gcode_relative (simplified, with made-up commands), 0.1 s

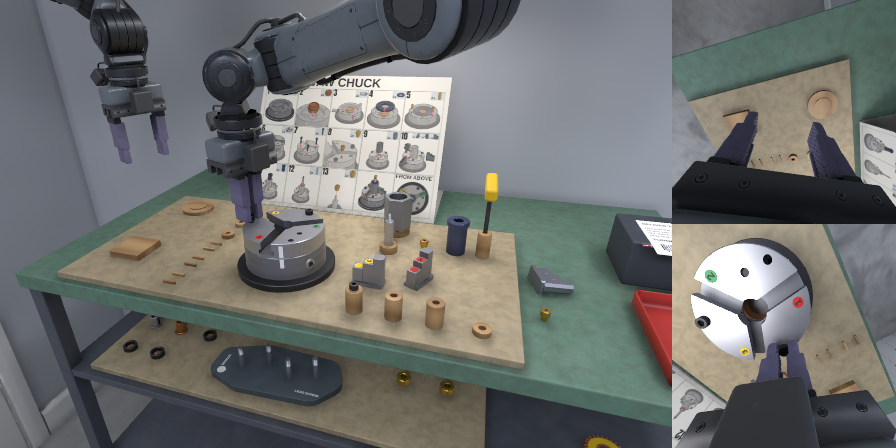R 248 65 105, 0 0 -100, -93 38 0, 12. L 331 330 159, 0 0 -100, 91 -40 0, 62. Base. Camera -302 -285 382, 85 31 -43, 34 -94 -2

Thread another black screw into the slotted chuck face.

T1 G91 G1 X-0.1 Y-0.2 Z-0.5 A0.2 B0.0 C-12.2 S0.1
